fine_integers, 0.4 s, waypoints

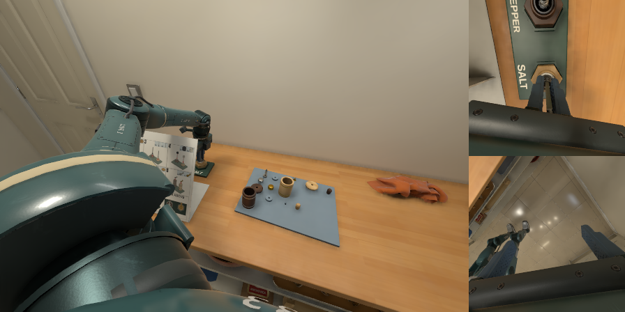R 390 -546 1254, 0 0 -100, 0 -100 0, 110. L 411 647 946, -5 16 -99, 96 27 0, 11. Base. Head 47 37. Camera 89 63 1442, 55 58 -60, 73 -68 0
38980,-54574,125353,-31415,1,1,11000,41131,64650,94590,-18197,-23874,-1467,1147,0,0,0,8186,6450

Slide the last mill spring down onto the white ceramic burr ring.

38987,-54565,125355,-31416,0,1,11000,41122,64659,94587,-18199,-23875,-1467,2548,-3,6,0,8173,6446
